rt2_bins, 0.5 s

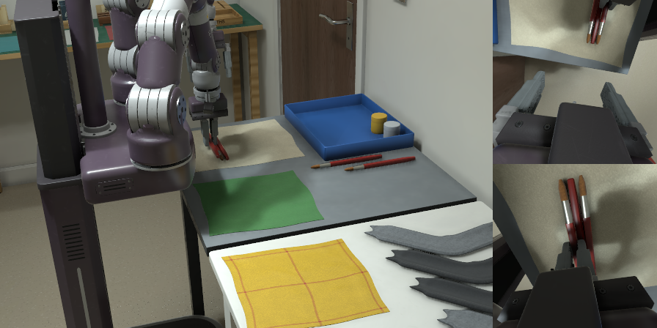R 232 161 25, 0 5 -100, 100 0 0, 12. L 282 337 145, 0 -26 -97, -100 0 0, 94. Base. Camera -84 -1514 766, 22 87 -43, 96 -26 -5

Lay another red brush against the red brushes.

0 128 128 127 128 128 128 210 128 128 128 128 128 128 0 128 128 128
